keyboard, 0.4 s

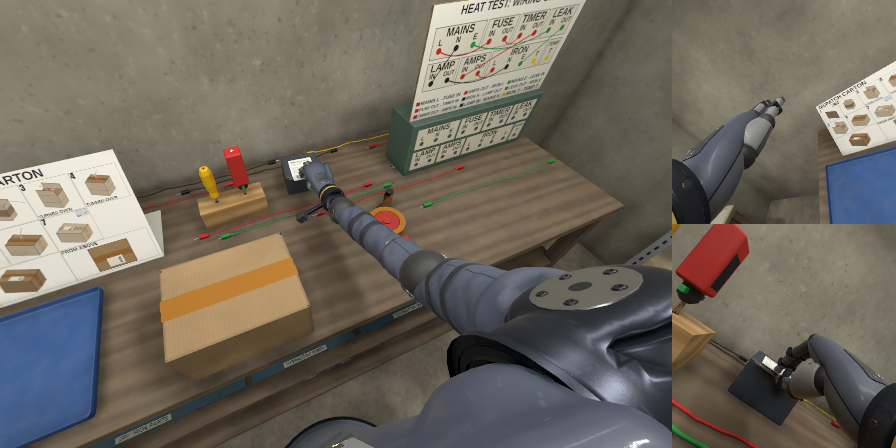R -94 622 701, -34 66 67, -30 -75 59, 0, tips 15 43 124, 24 56 125, 6 56 125, -10 41 62, -21 40 56. L -683 283 -6, -33 85 41, 53 53 -66, 29, tips 56 -104 74, 27 -143 97, 5 -153 103, -18 -144 97, -40 -123 85. Base. Head -31 50. Camera 707, 0 77 64, 100 0 0

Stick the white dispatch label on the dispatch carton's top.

R> d3 r27 s7 thumb 1 4 -2 index 0 -3 -1 middle 0 -2 -1 ring -1 0 -1 little 0 0 -1 L> x1
